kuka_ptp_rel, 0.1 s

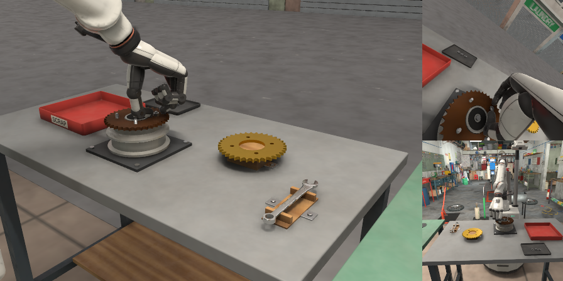R joints 5 0 123 -3 23 -8, 596 -23 81, 0 2 -100, 100 -9 0, 7, tips 24 46 154, 25 88 157, 9 61 105, -14 57 94, -31 55 84. Torso joints 409. Base. Camera 18 -751 409, 66 64 -39, 69 -73 -1

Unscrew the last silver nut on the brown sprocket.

PTP_REL {A1 -1.28, A2 -0.15, A3 0.22, A4 -8.44, A5 0.78, A6 11.33}
GRIP(7.3)
